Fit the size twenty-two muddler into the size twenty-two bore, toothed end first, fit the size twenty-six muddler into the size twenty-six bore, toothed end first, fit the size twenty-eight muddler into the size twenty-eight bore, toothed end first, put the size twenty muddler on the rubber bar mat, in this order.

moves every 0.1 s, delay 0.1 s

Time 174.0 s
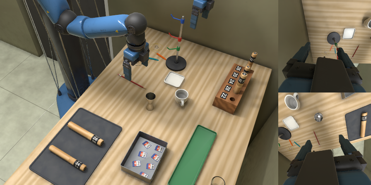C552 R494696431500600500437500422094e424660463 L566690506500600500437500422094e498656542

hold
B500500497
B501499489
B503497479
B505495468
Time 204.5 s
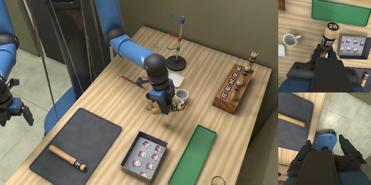C552 R381716380500600500400500496094e359679454 L529717399528595484446501416027e470684472

L553488516493499488500
L553488518493499488500
L552489520493499488500
L551490521493499488500
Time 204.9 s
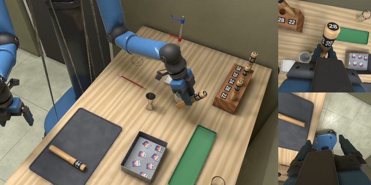C552 R381716380500600500400500496094e359679454 L552711407544586475448501414027e472684476

L551490523493499488500
L550491525493498488500
L549492527494498488500
L547492529494498489500
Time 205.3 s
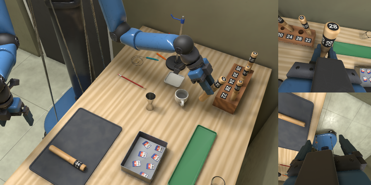C552 R381716380500600500400500496094e359679454 L574707418559574468450502413027e475684480

L546492531493497489500
L545493531493497489500
L543495529494497490500
L540498525495497491500
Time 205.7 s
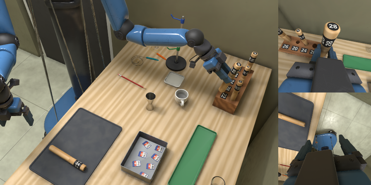C552 R381716381500600500400500496094e359679454 L594704431571560464454501411027e479684483

L532503512496498493500
L524507500496498495500
L515512496498499497500
L507513497499500498500
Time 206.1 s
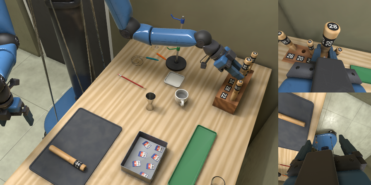C552 R381716381500600500400500496094e359679454 L607706436577551463457500410027e485682484

L502508499
L500503500
L499500500
hold
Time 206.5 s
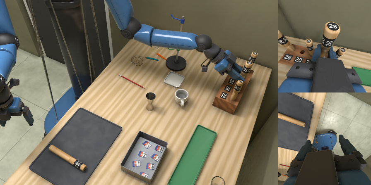C552 R381716380500600500400500496094e359679454 L608710435578550463457500410027e486682483

hold
hold
L501502500
L501504500
L501505500
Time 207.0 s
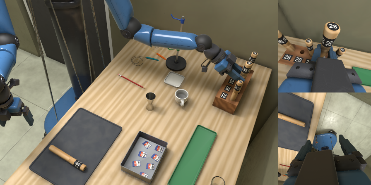C552 R381716380500600500400500496094e359679454 L608710435578550463457500410027e487682483

L500508500
L500514500
L499520500
L500523500
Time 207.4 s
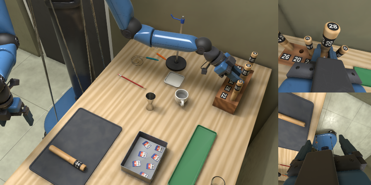C552 R381716381500600500400500496094e359679454 L608714435578550463457500410027e487681483

L500524500
L500519501
L499513501
L499507500
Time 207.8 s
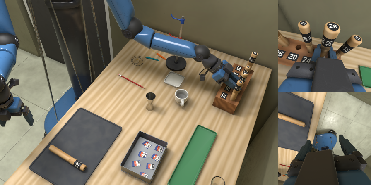C552 R381716380500600500400500496094e359679454 L608725435578550463457500410027e488681483

hold
hold
hold
L500501500499500500513
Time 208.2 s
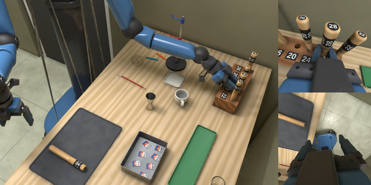C552 R381716381500600500400500496094e359679454 L608726435578550463457500410027e488681483

hold
hold
L500501500
hold
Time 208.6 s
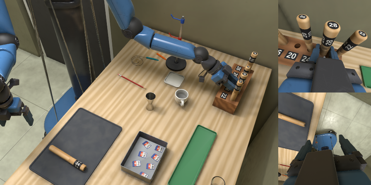C552 R381716381500600500400500496094e359679454 L608726435578550462457499410040e488681483

hold
hold
hold
hold
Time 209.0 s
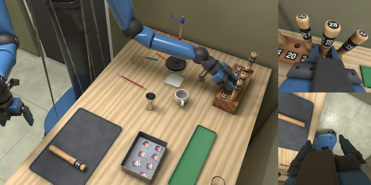C552 R381716380500600500400500496094e359679454 L608726435578550462457499410040e488681483

hold
L500499500
hold
L500499500
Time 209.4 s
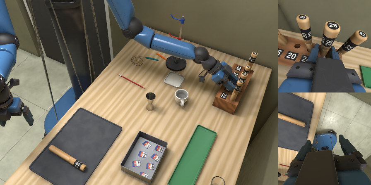C552 R381716380500600500400500496094e359679454 L608726435578550462457499410040e488681483

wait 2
L500500500
hold
L495500502
L488499506500499499500
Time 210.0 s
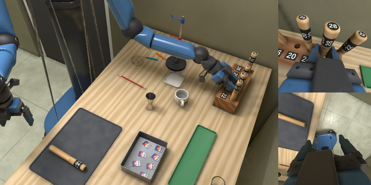C552 R381716380500600500400500496094e359679454 L608726435578550462457499410040e488681483

L482498511500498498500
L479497516499498497500
L489494520498497495500
L503491523497496493492
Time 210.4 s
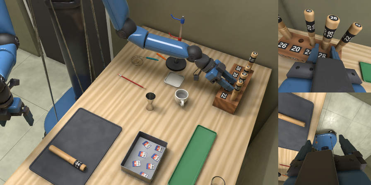C552 R381716380500600500400500496094e359679454 L601725439580548464459500409040e479684486

L512491522497495494500
L512493517498496495500
L508495510499498496500
L503498504
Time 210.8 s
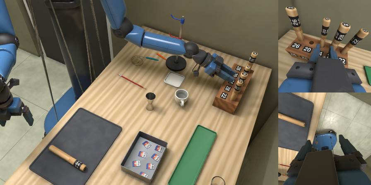C552 R381716381500600500400500496094e359679454 L604722448586539467465500406032e477685488

hold
hold
L500499500
hold
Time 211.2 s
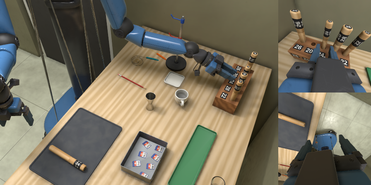C552 R381716380500600500400500496094e359679454 L605721449587537468465500406032e478685488

hold
L509502497
L518505493
L521506492
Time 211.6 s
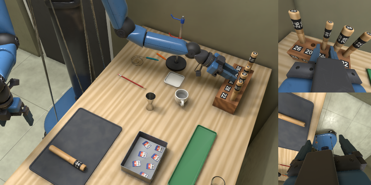C552 R381716381500600500400500496094e359679454 L607722448587537468465500406032e479684488

L519506493
L512503496
L503501499
hold
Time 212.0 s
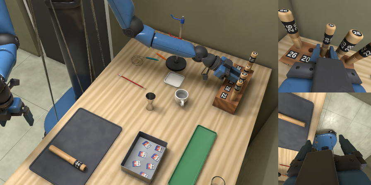C552 R381716380500600500400500496094e359679454 L614724446587537468465500406032e488681485

L499499500500500500468
hold
hold
hold
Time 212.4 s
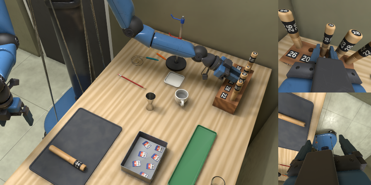C552 R381716381500600500400500496094e359679454 L614724446587537468465500406032e488681485

hold
hold
hold
hold
L500490500
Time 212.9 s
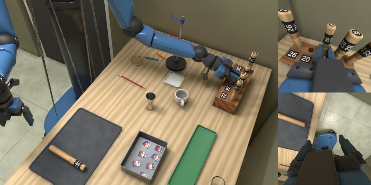C552 R381716381500600500400500496094e359679454 L614724446587537468465500406019e488681485

L500478500
L500465500
L499458501
L495464503500500502500
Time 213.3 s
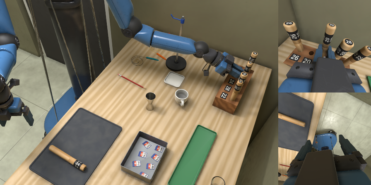C552 R381716380500600500400500496094e359679454 L614715446587537468465500406019e487682486

L490475505500499503500
L481485504501499506500
L471493498502498509500
L464498484502497512500
